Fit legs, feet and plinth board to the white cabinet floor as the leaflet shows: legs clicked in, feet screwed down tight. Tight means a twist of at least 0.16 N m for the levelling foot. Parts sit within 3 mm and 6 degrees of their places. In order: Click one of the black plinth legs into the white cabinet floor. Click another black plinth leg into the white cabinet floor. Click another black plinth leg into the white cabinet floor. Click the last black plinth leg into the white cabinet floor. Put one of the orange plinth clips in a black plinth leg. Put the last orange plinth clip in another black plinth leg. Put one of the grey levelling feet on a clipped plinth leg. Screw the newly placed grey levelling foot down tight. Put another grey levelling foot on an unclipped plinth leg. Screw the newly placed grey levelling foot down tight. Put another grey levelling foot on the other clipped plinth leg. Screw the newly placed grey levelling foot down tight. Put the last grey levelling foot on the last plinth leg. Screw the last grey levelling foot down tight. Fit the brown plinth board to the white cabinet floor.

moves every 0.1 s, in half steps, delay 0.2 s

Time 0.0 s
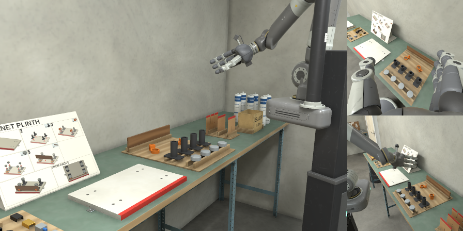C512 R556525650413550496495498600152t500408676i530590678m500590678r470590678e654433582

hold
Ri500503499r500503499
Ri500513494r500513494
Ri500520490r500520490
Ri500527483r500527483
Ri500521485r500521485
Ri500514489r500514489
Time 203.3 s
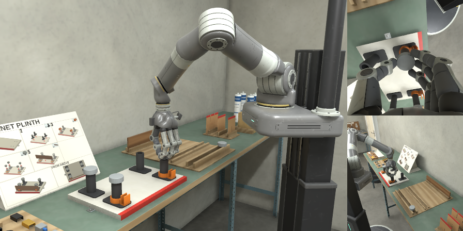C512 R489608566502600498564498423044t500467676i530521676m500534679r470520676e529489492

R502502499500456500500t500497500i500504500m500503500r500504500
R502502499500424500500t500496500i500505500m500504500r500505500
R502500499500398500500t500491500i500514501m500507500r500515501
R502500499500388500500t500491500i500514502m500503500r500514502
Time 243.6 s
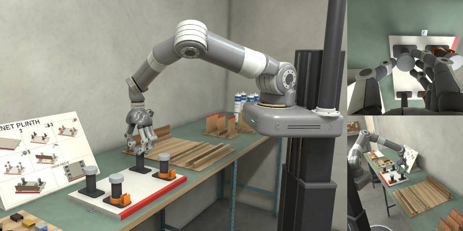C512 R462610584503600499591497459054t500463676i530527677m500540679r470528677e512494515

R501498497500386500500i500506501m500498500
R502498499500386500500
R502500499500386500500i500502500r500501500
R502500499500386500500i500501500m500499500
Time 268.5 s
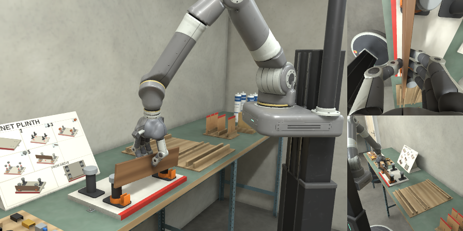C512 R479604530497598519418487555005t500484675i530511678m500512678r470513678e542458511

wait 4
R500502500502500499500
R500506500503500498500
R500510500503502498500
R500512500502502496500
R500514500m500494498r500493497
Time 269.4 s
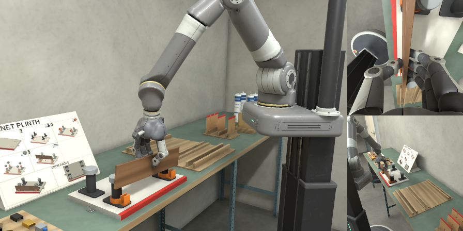C512 R479605530498598520418487555005t500484675i530511678m500512678r470513678e541460509

R500514500
R500510500
R500506500
R500504500
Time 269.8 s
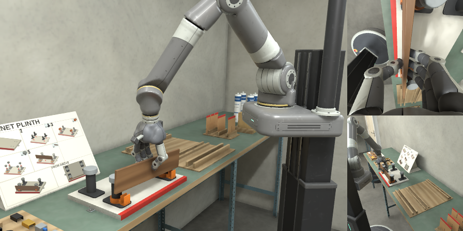C512 R479608530500598521418488556005t500484675i530511678m500512678r470513678e539462508

hold
hold
Rt500512495i500492497
hold
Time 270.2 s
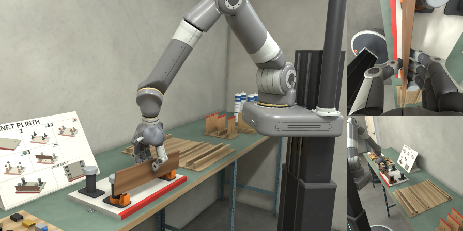C512 R478609530499598521418487556005t500484675i530511678m500512678r470513678e538463508

R500506500
R500514500
R501518502
R501520502
R500518500
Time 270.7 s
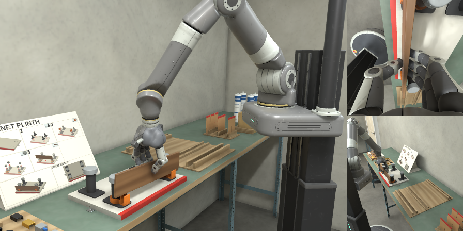C512 R479612530500598521418488556005t500484675i530511678m500512678r470513678e537465508

R500516500
hold
R502502499
hold
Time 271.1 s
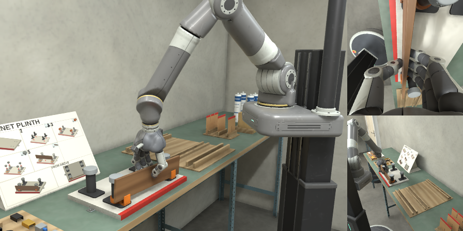C512 R478616531500598521418487556005t500484675i530511678m500512678r470513678e535467507

hold
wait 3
Rt500506498i500495498m500497499r500497499
R500496500t500501500i500499500m500499500r500499500
Rt500498500i500502500m500502500r500502500
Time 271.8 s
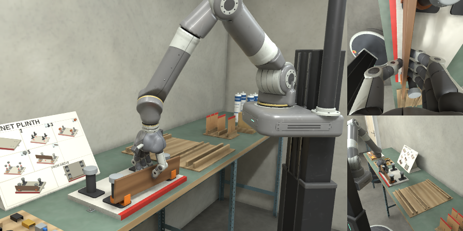C512 R479616530499598521418487556005t500484675i530511678m500512678r470513678e535467507

R501498502t500497500i500503500m500503500r500503500
Rt500497499i500504499m500504499r500504499
Rt500493500i500510500m500509500r500508500
Rt500484500i500517500m500517500r500516500
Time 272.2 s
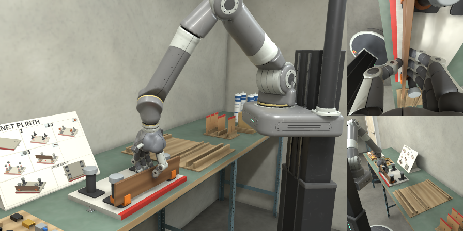C512 R479615530499598521418487556010t500481676i530514678m500515678r470515678e535467507

Rt500483500i500519500m500518500r500518500
Rr500513500
hold
R500496500t500496500i500503500m500504500r500503500
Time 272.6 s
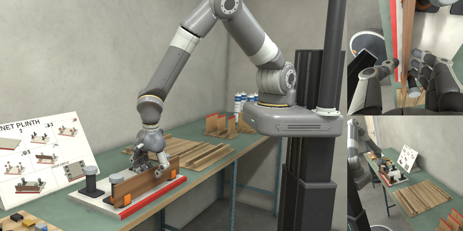C512 R479615530499598521418487556042t500467676i530531678m500531678r470531678e535467507

R500486500t500490500i500510500m500510500r500510500
R500472500t500485500i500515500m500515500r500515500
R500450500r500513500
R499432503r500508500
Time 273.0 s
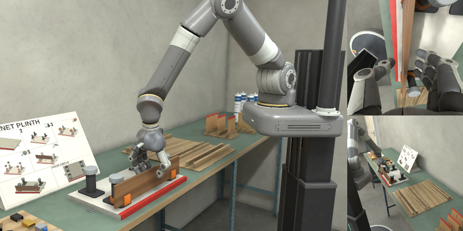C512 R479613530499598521418487556059t500458676i530540678m500540678r470540678e537464508

R503422515501500502500
R506426534503500505500
R512442560504500509500
R514460585506500513500
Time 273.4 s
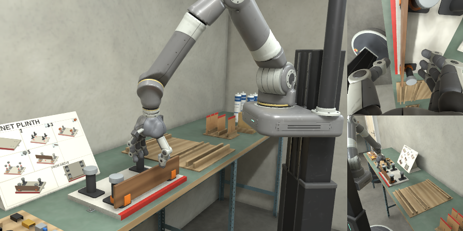C512 R479598533498598521418486556078t500448676i530550678m500550678r470550678e546454512

R516470598507500514500
R517476602507500514500
R519478603506500515500
R518476604507500517500
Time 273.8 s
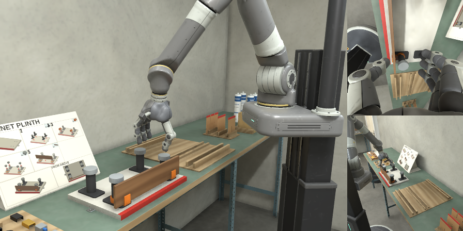C512 R482589552488596525420475555079t500448676i530550678m500550678r470550678e553447521

R519476606508500516500
R518478601508500516500
R516480591507502514500
R513484576505502511500
